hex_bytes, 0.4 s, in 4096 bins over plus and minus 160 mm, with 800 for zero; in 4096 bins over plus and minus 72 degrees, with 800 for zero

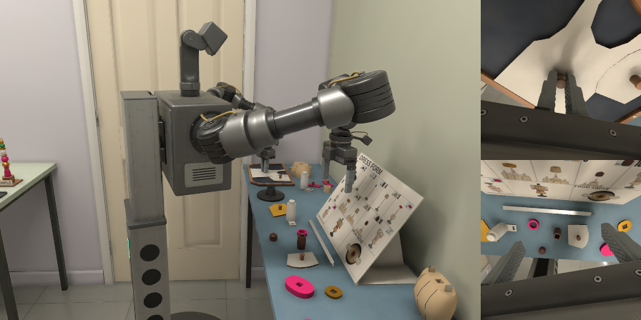R 305 391 1034, 0 100 0, 36 0 -93, 110. L 136 598 1735, 0 100 0, 54 1 -84, 13. Base. Camera 627, 1 30 95, 100 -2 0

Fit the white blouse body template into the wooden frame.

8008008008008008000008037FE810800800800B92800800800
